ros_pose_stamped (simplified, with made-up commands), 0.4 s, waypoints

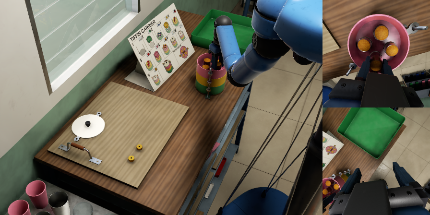R 548 -387 1148, 40 -15 -91, -34 -94 0, 94. L 529 -68 1011, 0 0 -100, -9 -100 0, 35. Base. Camera -475 1077 2122, 57 -46 -68, -62 -78 0
right_pose: {position: {x: 0.5485, y: -0.3870, z: 1.1479}, orientation: {x: 0.961, y: -0.170, z: 0.213, w: 0.038}}
right_gripper: {position: 0.0940}
left_pose: {position: {x: 0.5292, y: -0.0678, z: 1.0109}, orientation: {x: -0.999, y: 0.044, z: -0.001, w: 0.002}}
left_gripper: {position: 0.0348}
base: {forward: 0.0000, left: 0.0000, turn_left: 0.000}

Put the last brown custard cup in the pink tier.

right_pose: {position: {x: 0.5476, y: -0.3864, z: 1.1486}, orientation: {x: 0.961, y: -0.170, z: 0.213, w: 0.038}}
left_pose: {position: {x: 0.5285, y: -0.0673, z: 1.0030}, orientation: {x: -0.999, y: 0.044, z: -0.002, w: 0.000}}
left_gripper: {position: 0.0318}
